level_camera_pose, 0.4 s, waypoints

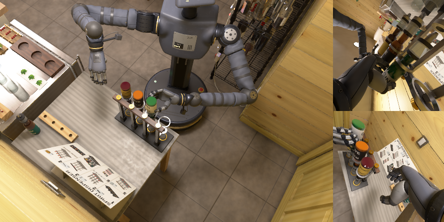R -246 1121 696, 0 100 0, 7 0 -100, 58, tips 15 10 124, 21 83 125, 4 83 125, -12 83 122, -28 86 109. L -16 1173 561, -68 -29 -67, 71 -3 -71, 41, tips 16 -18 124, 21 -74 125, 4 -74 125, -13 -72 122, -27 -71 109. Base. Camera 1463, 4 91 42, 100 -4 0
R439780424500600500507500400058t500500500i500500500m500500500r500500500l500500500 L496793390432471433571497429041t500500500i500500500m500500500r500500500l500500500 B500500500

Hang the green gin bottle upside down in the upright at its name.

Rt500499500 L496796390432471433571497429027t499464488i500520495m500512497r500507498
